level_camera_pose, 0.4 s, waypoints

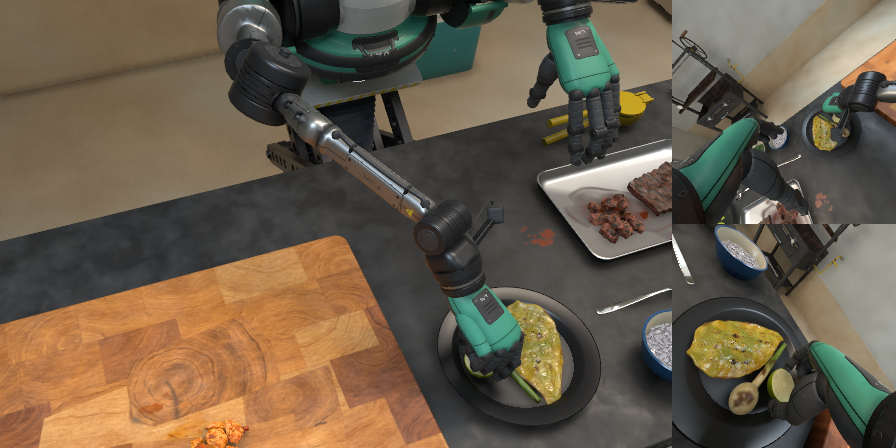R 216 908 564, -7 100 -6, 71 0 -70, 28, tips 15 16 124, 15 73 126, 6 44 66, -10 42 57, -22 41 52. L 297 647 758, 0 100 0, -34 0 94, 96, tips 15 12 123, 21 -106 124, 4 -106 125, -13 -107 122, -28 -104 102. Camera 935, 1 74 67, 100 -1 0
R554727391493600494571500430028t500500500i500500500m500500500r500500500l500500500 L574662439500600500466500594096t500500500i500500500m500500500r500500500l500500500

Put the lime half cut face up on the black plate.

R554727391493600494571500430041t500493500i500512500m500499509r500498508l500498507 L574662440
